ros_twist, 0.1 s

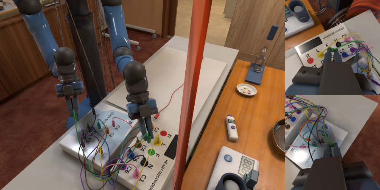R 665 13 126, 57 2 -82, 4 -100 0, 12. L 829 279 135, 57 10 -82, 17 -98 0, 12. Base. Camera 1226 202 677, -74 11 -66, 16 99 -1

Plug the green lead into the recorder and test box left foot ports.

right_twist: {linear: {x: 0.006, y: -0.005, z: -0.034}, angular: {x: 0.00, y: 0.00, z: 0.00}}
right_gripper: {position: 0.000}
left_twist: {linear: {x: 0.001, y: -0.004, z: -0.029}, angular: {x: 0.00, y: 0.00, z: 0.00}}
left_gripper: {position: 0.000}
cmd_vel: {linear: {x: 0.000, y: 0.000}, angular: {z: 0.00}}
